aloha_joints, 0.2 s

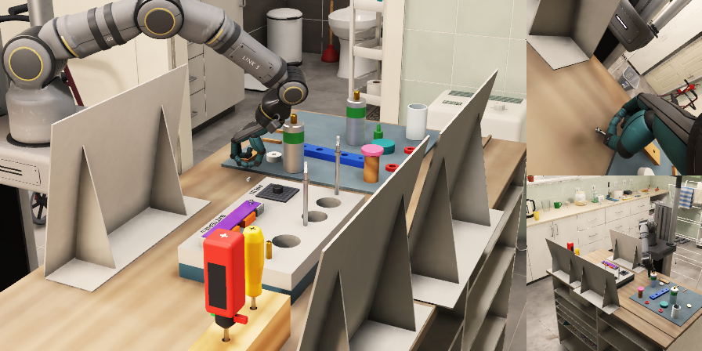R joints -23 63 20 70 0 77 -146, 372 272 28, 5 0 -100, -100 -5 -5, 0, tips 14 33 90, 16 43 92, 5 37 60. Torso joints 583. Base. Camera 1145 -1128 689, -43 81 -39, 89 46 -1
[-0.394, 1.101, 0.357, 1.230, 0.005, 1.349, -2.545, 0.00, 0.014, 0.033, 0.090, 0.016, 0.043, 0.092, 0.005, 0.037, 0.060, 0.583, 0.000, 0.000, 0.000]

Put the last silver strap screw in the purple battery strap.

[-0.394, 1.102, 0.356, 1.230, 0.005, 1.347, -2.544, 0.01, 0.015, 0.032, 0.090, 0.016, 0.044, 0.092, 0.005, 0.036, 0.060, 0.583, 0.000, 0.000, 0.000]
